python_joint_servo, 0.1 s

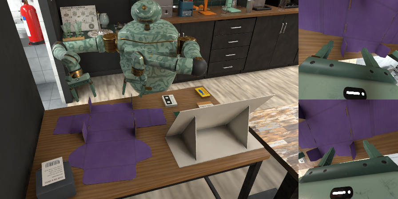R joints 96 71 -76 118 122 -92 59, 496 -279 112, 17 29 -94, 28 -93 -24, 89. L joints 107 15 -86 117 112 -99 150, 423 -38 111, 15 -22 -96, 27 -93 25, 89. Torso joints 191. Base. Camera 1403 230 739, -82 -15 -55, -17 99 -1
right.servo_j([1.684, 1.241, -1.318, 2.064, 2.130, -1.611, 1.032])
right.gripper.move(0.089)
left.servo_j([1.859, 0.267, -1.505, 2.046, 1.956, -1.729, 2.616])
left.gripper.move(0.089)
torso.move(0.191)
base.move(0.000, 0.000, 0.000)

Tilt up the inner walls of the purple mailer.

right.servo_j([1.736, 1.174, -1.366, 1.866, 2.122, -1.687, 0.928])
right.gripper.move(0.100)
left.servo_j([1.897, 0.387, -1.539, 2.094, 2.022, -1.807, 2.575])
left.gripper.move(0.100)
